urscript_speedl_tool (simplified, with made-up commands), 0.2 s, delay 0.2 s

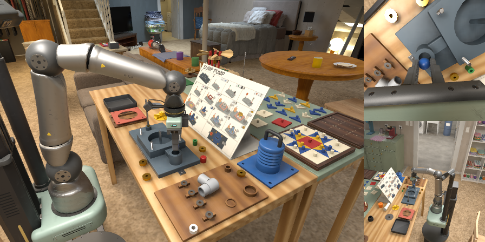R -28 447 669, 0 100 0, 2 0 100, 22. Base. Camera 542, -1 47 88, 100 1 0

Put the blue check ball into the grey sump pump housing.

speedl(in_tool([0.005, 0.005, 0.055, 0.00, 0.00, 0.00]), a=5)
rq_move(255)
set_base([0.000, 0.000, 0.00])
